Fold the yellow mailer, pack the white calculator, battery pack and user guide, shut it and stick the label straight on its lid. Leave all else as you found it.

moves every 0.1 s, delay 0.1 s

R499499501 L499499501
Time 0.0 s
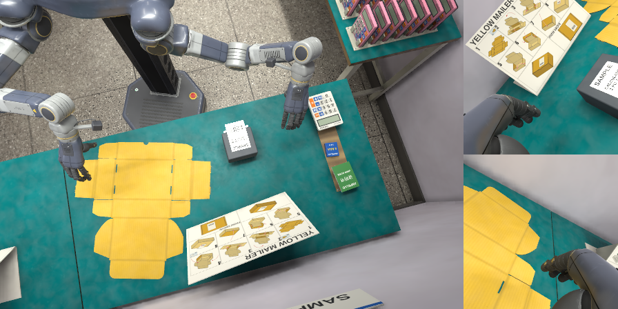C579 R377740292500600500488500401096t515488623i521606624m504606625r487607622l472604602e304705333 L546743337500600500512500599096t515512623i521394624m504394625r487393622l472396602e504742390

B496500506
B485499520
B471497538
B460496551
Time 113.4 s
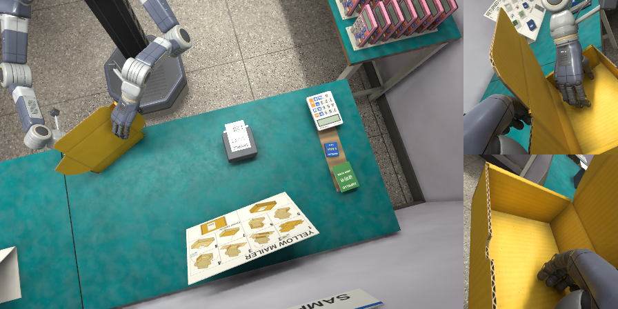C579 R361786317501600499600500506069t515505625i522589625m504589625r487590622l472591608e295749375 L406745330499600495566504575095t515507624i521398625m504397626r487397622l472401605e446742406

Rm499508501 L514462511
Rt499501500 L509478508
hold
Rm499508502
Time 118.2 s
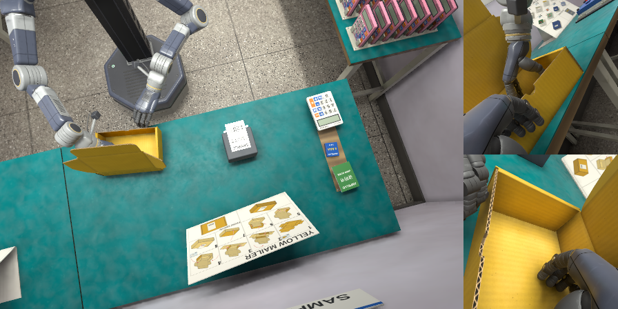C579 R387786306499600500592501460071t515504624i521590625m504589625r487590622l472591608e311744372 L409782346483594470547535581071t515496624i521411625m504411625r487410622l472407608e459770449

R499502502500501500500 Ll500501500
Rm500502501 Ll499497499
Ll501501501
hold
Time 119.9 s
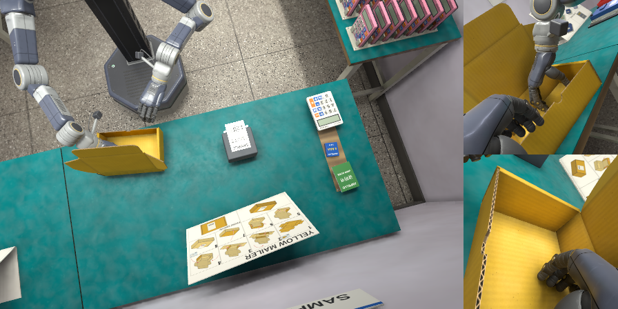C579 R388786306500600499591500459071t515503624i521589625m504589625r487590622l472591608e312744372 L418767347478594474540533586071t515496624i521411625m504411625r487410622l473409608e465762447

R497511502 L528491487509489513500
Rt500502500i499501500 L526493487509489513500
Rm500501502 L524494487508489512500
Rt500503501 L522493486507488512500
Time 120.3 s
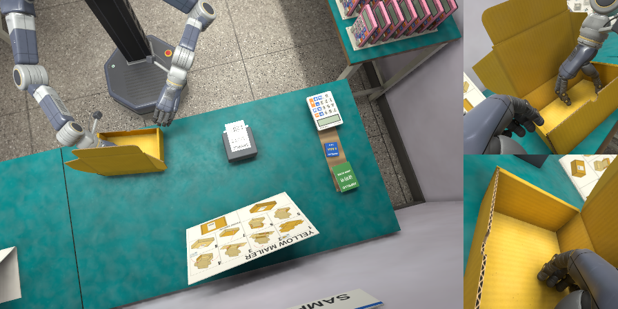C579 R388786306500600499591499459071t515503624i521589625m504588625r487590622l472591608e312744372 L432762342462591482517526595071t515496624i521411625m504411625r487410622l472409608e468757444

Rm500502502 L517493485506488513500
L513492484505489514500
Rt500504500 L510492483504489514500
Ri501500500 L508492483503488514500
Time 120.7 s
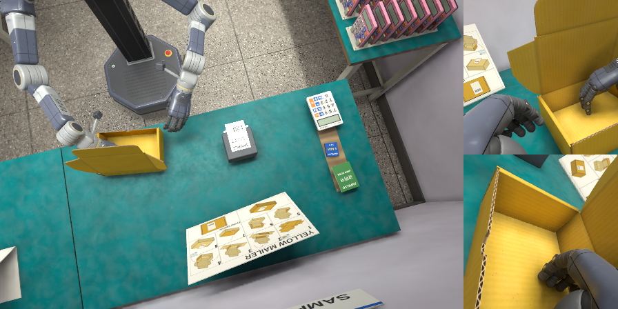C579 R388786306500600499591500459071t515503625i520589625m504588625r487590622l472591608e312744372 L437759335447583482495519598071t515496624i521411625m504411625r487410622l472409608e468755440

Rt501504500m500503502 L507492483503488514500
L506492482503488514500e499496492
L506493481502488514500
Rt501504500 L506493481502488514500
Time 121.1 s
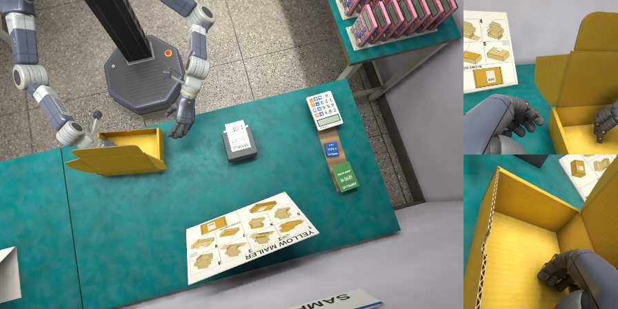C579 R388786306500600499591499459071t515503624i521589625m504589625r487590622l472591608e312745372 L440755328435572475477512596071t515496624i521411625m504411625r487410622l472409608e467755437

Rt500505500m500503501 L505494478502488514500
L505493475502489514500
Rm500504501 L505495468501490513500
L505496459501492509500
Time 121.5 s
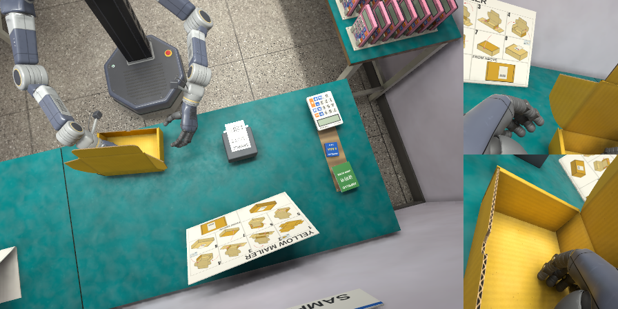C579 R388786306500600499591499459071t515504624i521589625m504589625r487590622l472591608e312745372 L442752317426558466459502591071t515496624i521411625m504411625r487410622l472409608e465754432

Rm500503502 L503498453500495505500e488477464
L500499452500498502500
L493499462500502500500
Rm499504502 L481500478500507499500
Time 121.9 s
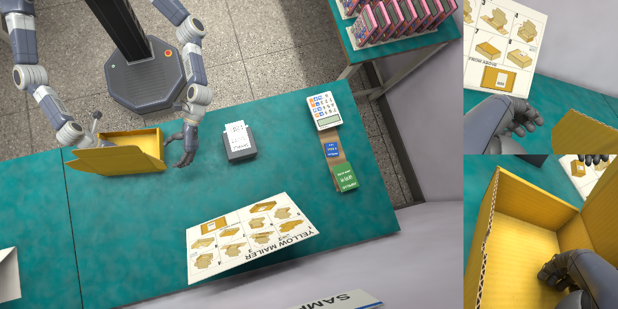C579 R388786306500600499591499459071t515504624i521589625m504589625r487590622l472591608e312744372 L442751297424553462454497589071t515496624i521411625m504411625r487410622l472409608e459745417

L475500491499510499500
Rt500505501 L473500497499512500500
L479501503500508500500
L491501510500499499500
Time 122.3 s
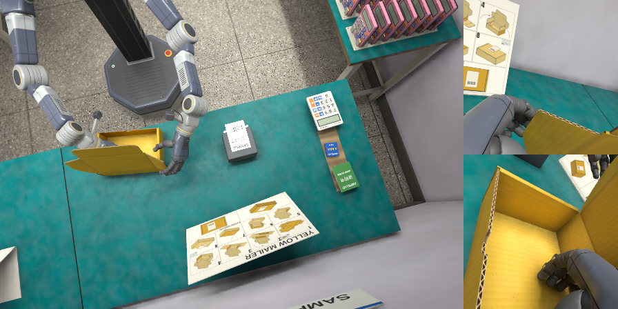C579 R388786306500600499591499459070t515505625i521589625m504589625r487590622l472591608e312744372 L431751294419553475469498595071t515496624i521411625m504411625r487410622l472409608e452739408

L500502513500491499500
Rt500504500 L501502512501486500500e516518524
Rm500505502 L498502510501484500500
Rt501503500 L497502509500484500500
